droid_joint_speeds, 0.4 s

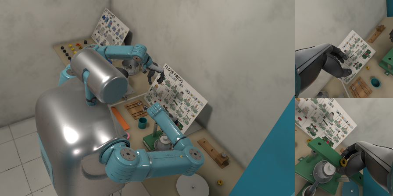R joints 73 16 -85 109 32 -96 87, 458 -8 220, 1 -2 -100, 100 -1 1, 34, tips 15 22 124, 24 71 126, 7 71 126. L joints 78 52 -59 115 61 -84 45, 507 216 358, -1 -1 -100, -98 19 0, 34, tips 15 -22 125, 24 -71 125, 6 -71 125. Torso joints 365. Base. Camera -200 -653 1264, 45 58 -68, 84 -53 10

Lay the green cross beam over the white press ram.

[-0.02, 0.00, -0.01, -0.02, -0.02, 0.02, 0.00, 0.80, 0.003, 0.001, 0.000, 0.000, 0.000, 0.000, 0.000, 0.000, 0.000, 0.00, 0.00, 0.00, 0.00, 0.00, 0.00, 0.00, 0.64, 0.000, 0.000, 0.000, 0.000, 0.000, 0.000, 0.000, 0.000, 0.000, 0.000, 0.000, 0.000, 0.000]
